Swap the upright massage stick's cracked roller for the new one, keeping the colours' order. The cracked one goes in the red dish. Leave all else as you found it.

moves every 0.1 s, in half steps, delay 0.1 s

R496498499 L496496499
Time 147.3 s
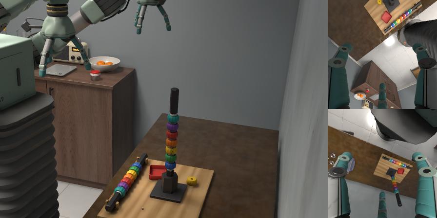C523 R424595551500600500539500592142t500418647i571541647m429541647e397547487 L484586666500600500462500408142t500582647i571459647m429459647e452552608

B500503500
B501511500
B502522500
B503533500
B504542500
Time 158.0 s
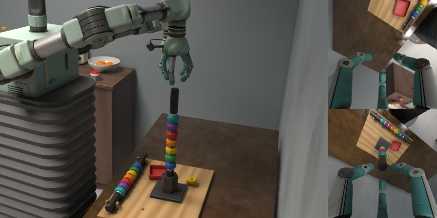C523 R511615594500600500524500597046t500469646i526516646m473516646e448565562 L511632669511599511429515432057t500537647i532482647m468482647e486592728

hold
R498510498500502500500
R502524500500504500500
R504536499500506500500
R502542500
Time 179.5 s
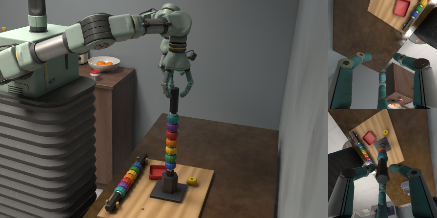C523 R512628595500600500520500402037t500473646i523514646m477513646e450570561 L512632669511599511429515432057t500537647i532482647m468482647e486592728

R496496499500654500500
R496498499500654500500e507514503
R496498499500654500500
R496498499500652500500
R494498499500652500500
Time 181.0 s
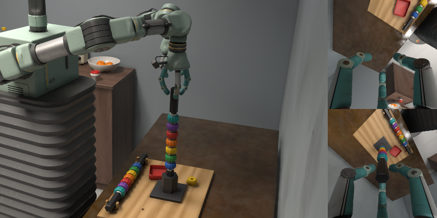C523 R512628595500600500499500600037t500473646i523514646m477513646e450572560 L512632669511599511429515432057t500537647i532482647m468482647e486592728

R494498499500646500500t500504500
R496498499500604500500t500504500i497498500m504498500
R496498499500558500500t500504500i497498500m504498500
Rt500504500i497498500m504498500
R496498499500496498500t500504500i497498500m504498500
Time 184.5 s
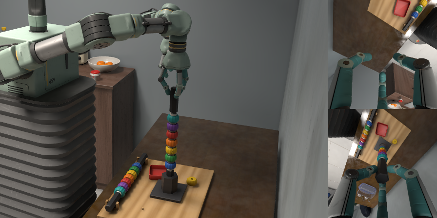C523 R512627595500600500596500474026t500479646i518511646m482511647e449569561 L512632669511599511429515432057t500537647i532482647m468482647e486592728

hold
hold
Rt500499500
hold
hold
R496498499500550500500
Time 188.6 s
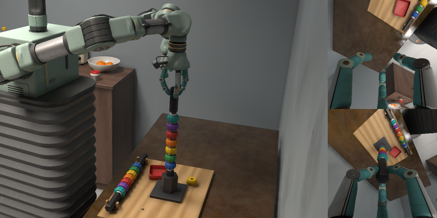C523 R512628595500600500472500596021t500482646i516510646m484509647e450571560 L512632669511599511429515432057t500537647i532482647m468482647e486592728

R496496499500346500500
R496496499500346500500
R496496499500346500500
R496496499500346500500
R496496499500346500500
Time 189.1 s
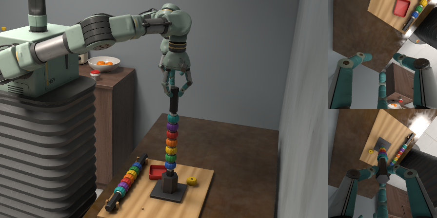C523 R512627595500600500401500517021t500482646i516510646m485509647e450570561 L512632669511599511429515432057t500537647i532482647m468482647e486592728

R494496499502346500500
R494496499502344500500
R495496497500344500500
R496496499500344500500
R496496499500346500500
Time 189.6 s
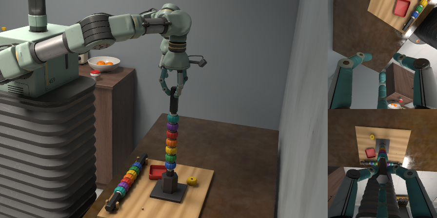C523 R512627595500600500442500418021t500482646i516510646m485509647e450570560 L512632669511599511429515432057t500537647i532482647m468482647e486592728

R496496499500346500500
R496496499500346500500
R496496499500346500500
R496496499500346500500
R496496499502346500500i486490492m516491491
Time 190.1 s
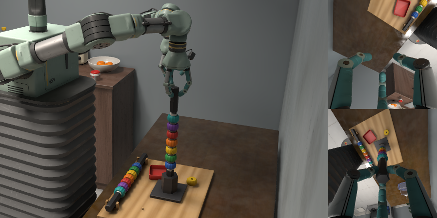C523 R512627595500600500548500412021t500482646i516510646m485509647e450569561 L512632669511599511429515432057t500537647i532482647m468482647e486592728

R496496499502354500500
R496494499500394500500
R496492499
R494492499
R496490499t500509496i490494495m510493495
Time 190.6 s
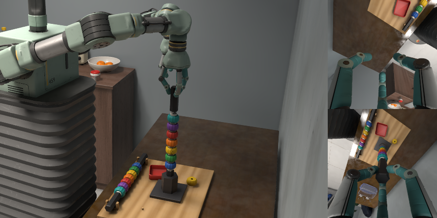C523 R512627595500600500596500472021t500482646i517509646m485509646e449569561 L512632669511599511429515432057t500537647i532482647m468482647e486592728

hold
hold
hold
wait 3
R494488499
R494478499
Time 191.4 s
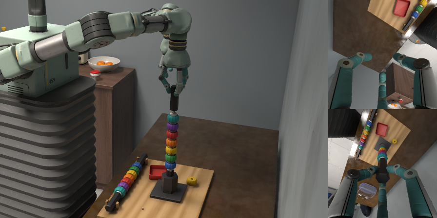C523 R512626595500600500596500473021t500482646i517509646m485510647e449568562 L512632669511599511429515432057t500537647i532482647m468482647e486592728

R496468499
R493464497
R489462494
R482464489
R466472478
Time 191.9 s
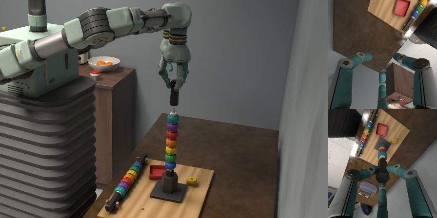C523 R512620595500600500596500473021t500482646i517509646m485510647e448566563 L512632669511599511429515432057t500537647i532482647m468482647e486592728

R452484468i489494494m510492495
R449492466
R456496471
R470498481
hold
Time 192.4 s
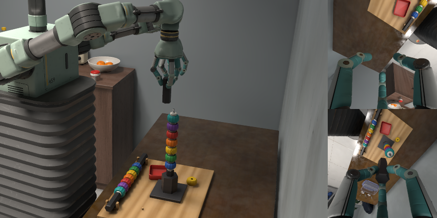C523 R504617589500600500596500473021t500482646i517510646m484509647e443561553 L511631669511599511429515432057t500537647i532482647m468482647e486592728

hold
hold
hold
hold
B500500497
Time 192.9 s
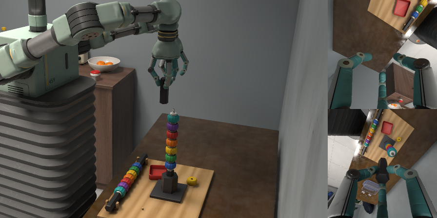C523 R503617589500600500596500473021t500482646i517510646m484509647e442561552 L512632670511599511429515432057t500537647i532482647m468482647e486592728

B500500487
B500500473
B500500459
B500500447
B500500438
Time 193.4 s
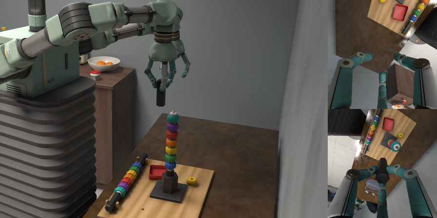C523 R499617580500600500594500466021t500482646i517510646m484509647e436561547 L514632660512599510424515437057t500537647i532482647m468482647e492592720

B500500431
B500500427
B500500425
B500500427
B500500431
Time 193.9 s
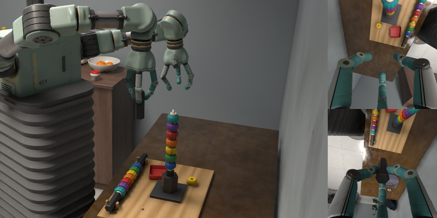C523 R482617551500600500582500443021t500482646i517510646m484509647e412561536 L516632625514599507410515458057t500537647i532482647m468482647e511592688

B500500439
B500500449
B500500461
B500500475
B500500489
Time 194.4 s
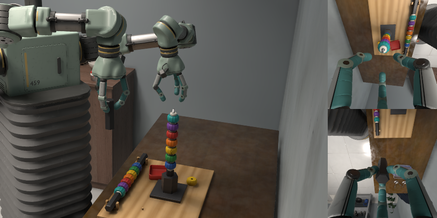C523 R462617531500600500569500427021t500482646i516510646m484509647e391561531 L511632596515599504404515478057t500537647i532482647m468482647e519592660

hold
hold
hold
hold
hold
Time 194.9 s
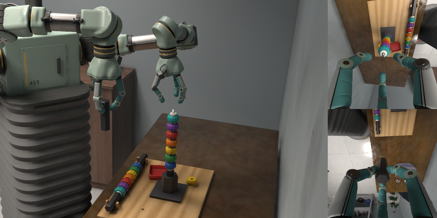C523 R460617530500600500567500426021t500482646i516510646m484509647e389561531 L511632594515599503403515480057t500537647i532482647m468482647e520592657

L498510500
L500526502
L503546504
L502558502500500498500
L500566502
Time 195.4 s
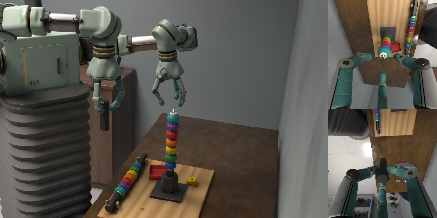C523 R460617530500600500567500426021t500482646i516510646m484509647e389561531 L511634594515599503403515480057t500537647i532482647m468482647e520594658

L496570501
L496572501
L496570501
L496560501
L496544501
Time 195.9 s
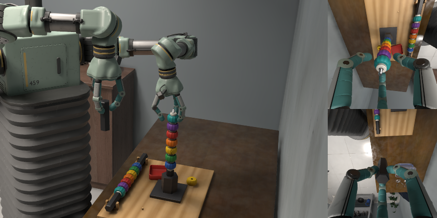C523 R460617530500600500567500426021t500482646i516510646m484509647e389561531 L511651594516599503403516480057t500537647i532482647m468482647e521603659

L496526501
hold
hold
Lt500495500i496502500m504502500
Li495503500m505503500
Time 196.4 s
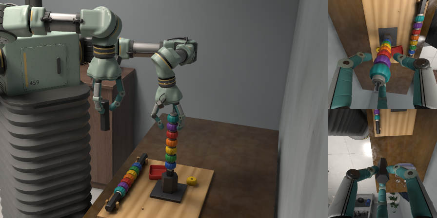C523 R460617530500600500567500426021t500482646i516510646m484509647e389561531 L511657594516599503403516480057t500537647i532482647m468482647e521606659

Ri490493495m510492494 Lt500494500
Lt500494500i495503500m505503500
Lt500495500i495503500m505503500
Lt500494500i495503500m505503500
Lt500495500i495503500m500500499
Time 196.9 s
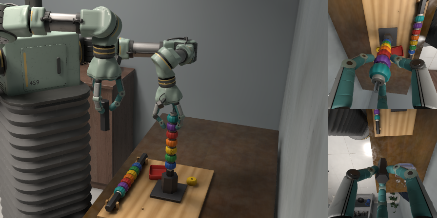C523 R460617530500600500567500426021t500481646i517509646m484509647e389561531 L511657594516599503403516480042t500529647i525486647m474485647e521606659

Lt500495500i499500500
Lt500498499i497502498m504503498
Lt500497498i495503497m508505498
hold
Lm507503499
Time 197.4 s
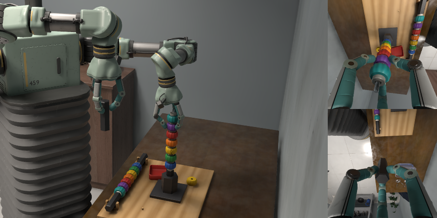C523 R460617530500600500567500426021t500481646i517509646m484509647e389561531 L511657594516599503403516480038t500525647i523487646m475486646e521606659

Li495502499
hold
hold
L498478500
L498458500
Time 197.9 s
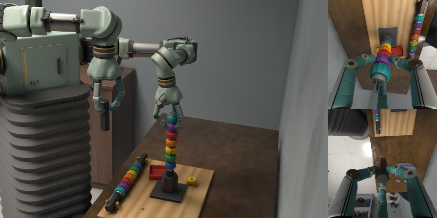C523 R460617530500600500567500426021t500481646i517509646m484509647e389561531 L511657594516599503403516480038t500525646i523487647m475486647e521606659

L498436500
L496424501
L496416501
L496414501
L496414501
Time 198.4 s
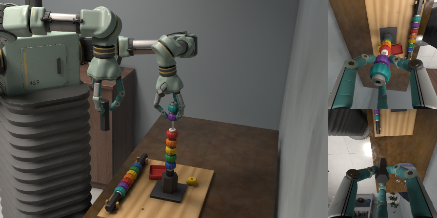C523 R460617530500600500567500426021t500481646i517509646m484509647e389561531 L511645594516599503403516480037t500525646i523487647m475486647e521599659

L496418501
L499430506500502500500
L500450512
L507484527500504500500
L513518540
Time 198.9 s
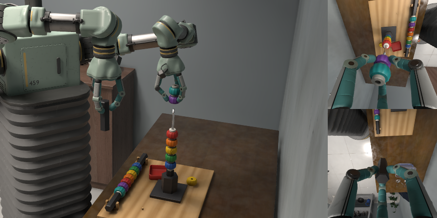C523 R460617530500600500567500426021t500481646i517509646m484509646e389561531 L512630594516599503403516481037t500525646i523487647m475486647e519590659

L521550559500506500500
L526572575500508500500
L529584584500512500500
L530590586500512500500
L530590586500514500500
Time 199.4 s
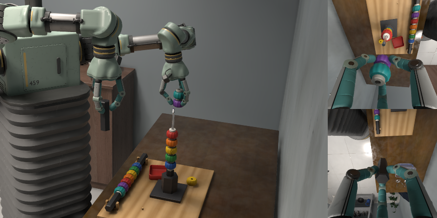C523 R460617530500600500567500426021t500481646i517509646m484509646e389561531 L517640606516599502402516485037t500525646i523487647m475486647e519597673

L530590586500514500500
L529590584500516500500
L529594582502516500500
L526598577502516500500
L525604571500516498500
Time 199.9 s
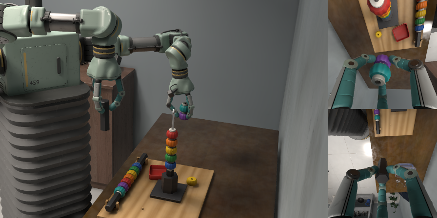C523 R460617530500600500567500426021t500481646i517509646m484509646e389561531 L524661624515599501401515496037t500525646i523487647m475486647e513606694

L521610561500516498500
L517616552500516498500
L511620539500516500500i494501498
L507622527500514500500
L503624516500514500500
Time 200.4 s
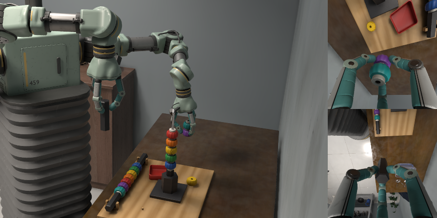C523 R460617530500600500567500426021t500481646i517509646m484509646e389561531 L529685637516599499402516508037t500525646i523487647m475486647e508609704

L499626508498512500500
L499622504498510500500
L498614502498508498500
L496590503500506498500
L496564501
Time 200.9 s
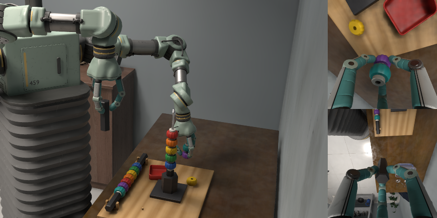C523 R460617530500600500567500426021t500481646i517509646m484509646e389561531 L530712639515599498402515516037t500525646i523487647m475486647e511614698

L496534501
hold
hold
hold
hold
hold
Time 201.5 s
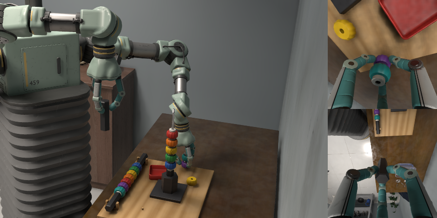C523 R460617530500600500567500426021t500481646i517509646m484509646e389561531 L530721639516599497403516517037t500525646i523487647m475486647e512618695

L500496500
hold
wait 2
Rt500510495i490494495m509492495 L496504501
L494512501
L494516501e507506482
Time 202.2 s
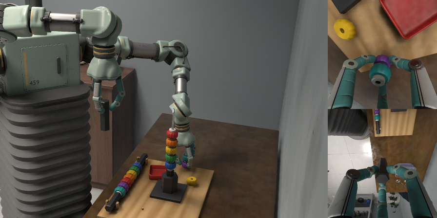C523 R460617530500600500567500426021t500481646i517509646m484509647e389561531 L530721639516599497403516517037t500525646i523487647m475486647e512618694

L496514499t500498499m507503497
L498510498
L496508499t500498500i496501499m505502498
Lt500499500i499500500m502501500
Lt500501500i501500500m499500501
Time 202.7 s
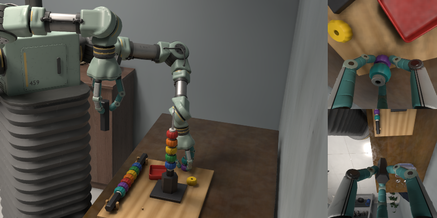C523 R460617530500600500567500426021t500481646i517509646m484509647e389561531 L530725638516599497403516517038t500525646i523487647m475486647e513619692

Lt500502500i502499500m498499501
Lt500504500i503498500m497498500
Lt500505500i504498500m496498500
Lt500507500i506497500m496497499
Li504497500m497498499
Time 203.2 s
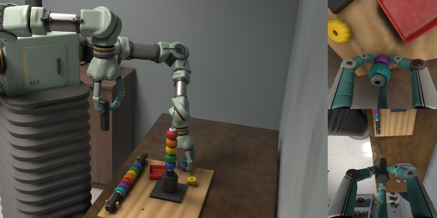C523 R460617530500600500567500426021t500481646i517509646m484509647e389561531 L529725639516599497403516517047t500530646i527485647m471484648e513619692

Lt500504500
hold
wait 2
L498484500
L498470500
L498450500
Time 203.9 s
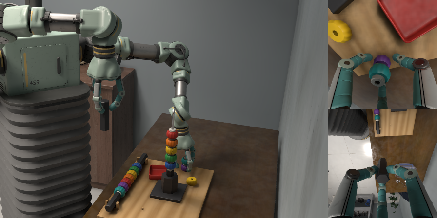C523 R460617530500600500567500426021t500481646i517509646m484509647e389561531 L529724639516599498403516517054t500535647i530482647m469482647e513619692

L496434501
L496424501
L496418501t500502500i502499500m499499500
L496408499500498500500
L497396496500496500500
